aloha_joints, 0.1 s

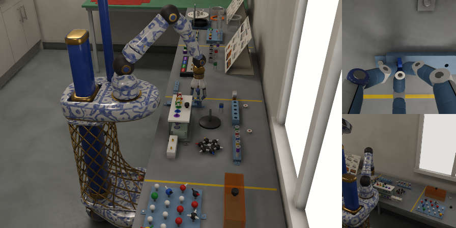R joints -26 41 2 114 -4 25 -119, 428 194 43, 0 -1 -100, -87 49 0, 11, tips 0 -12 147, 12 7 147, -12 7 147. Torso joints 582. Base. Camera 520 -1665 1173, -11 83 -55, 99 12 -1
[-0.456, 0.717, 0.037, 1.991, -0.069, 0.441, -2.077, 0.07, 0.000, -0.012, 0.147, 0.012, 0.007, 0.147, -0.012, 0.007, 0.147, 0.582, 0.000, 0.000, 0.000]

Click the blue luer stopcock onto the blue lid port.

[-0.455, 0.710, 0.038, 1.992, -0.069, 0.447, -2.077, 0.00, 0.000, -0.001, 0.142, 0.003, 0.001, 0.141, 0.000, 0.000, 0.141, 0.582, 0.000, 0.000, 0.000]
